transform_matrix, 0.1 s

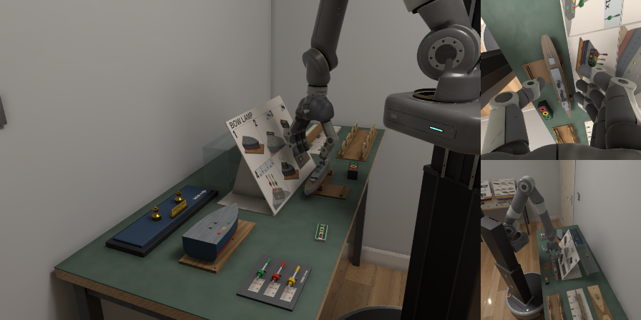R 211 -319 940, 2 -4 -100, 45 -89 4, 58, tips 0 -41 176, 30 40 179, 0 40 178, -30 39 178. Base. Camera 820 664 1334, -33 -88 -35, -93 36 -2
matrix: 0.894 0.448 0.021 0.211 0.448 -0.893 -0.039 -0.319 0.001 0.044 -0.999 0.940; gripper: 0.058; thumb: 0.000 -0.041 0.176; index: 0.030 0.040 0.179; middle: 0.000 0.040 0.178; ring: -0.030 0.039 0.178
base: 0.000 0.000 0.000

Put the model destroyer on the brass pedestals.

matrix: 0.770 0.637 0.025 0.176 0.638 -0.769 -0.034 -0.341 -0.003 0.043 -0.999 0.929; middle: 0.000 0.039 0.178
base: 0.000 0.000 0.001
